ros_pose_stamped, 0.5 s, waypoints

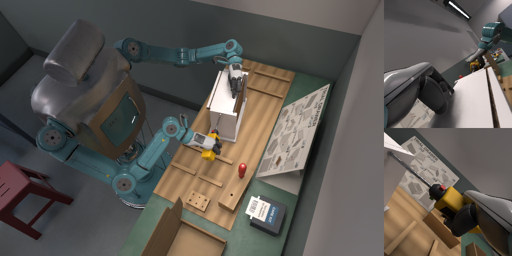R 562 47 183, 31 6 -95, 95 7 31, 0, tips 19 54 99, 25 50 112, 5 41 99. L 542 305 248, 24 -63 -74, -50 58 -65, 0, tips 21 -44 80, 17 -48 125, 6 -44 75. Base. Camera 795 -371 1172, -32 42 -85, 88 46 -11
right_pose: {position: {x: 0.5623, y: 0.0468, z: 0.1834}, orientation: {x: 0.669, y: 0.726, z: 0.129, w: 0.095}}
right_gripper: {position: 0.0000}
right_thumb: {thumb_x: 0.0192, thumb_y: 0.0539, thumb_z: 0.0993}
right_index: {index_x: 0.0246, index_y: 0.0498, index_z: 0.1118}
right_middle: {middle_x: 0.0050, middle_y: 0.0408, middle_z: 0.0991}
left_pose: {position: {x: 0.5417, y: 0.3046, z: 0.2481}, orientation: {x: -0.286, y: 0.888, z: -0.359, w: 0.019}}
left_gripper: {position: 0.0000}
left_thumb: {thumb_x: 0.0208, thumb_y: -0.0441, thumb_z: 0.0802}
left_index: {index_x: 0.0171, index_y: -0.0483, index_z: 0.1247}
left_middle: {middle_x: 0.0058, middle_y: -0.0437, middle_z: 0.0746}
base: {forward: 0.0000, left: 0.0000, turn_left: 0.000}

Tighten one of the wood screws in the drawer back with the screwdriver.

right_pose: {position: {x: 0.5619, y: 0.0458, z: 0.1864}, orientation: {x: 0.668, y: 0.726, z: 0.128, w: 0.099}}
right_thumb: {thumb_x: 0.0248, thumb_y: 0.0773, thumb_z: 0.0787}
right_index: {index_x: 0.0168, index_y: 0.0364, index_z: 0.1015}
right_middle: {middle_x: 0.0055, middle_y: 0.0304, middle_z: 0.0847}
left_pose: {position: {x: 0.5421, y: 0.3055, z: 0.2431}, orientation: {x: -0.287, y: 0.889, z: -0.356, w: 0.016}}
left_thumb: {thumb_x: 0.0209, thumb_y: -0.0443, thumb_z: 0.0803}
left_index: {index_x: 0.0165, index_y: -0.0472, index_z: 0.1243}
left_middle: {middle_x: 0.0058, middle_y: -0.0434, middle_z: 0.0747}
base: {forward: 0.0001, left: 0.0000, turn_left: 0.000}
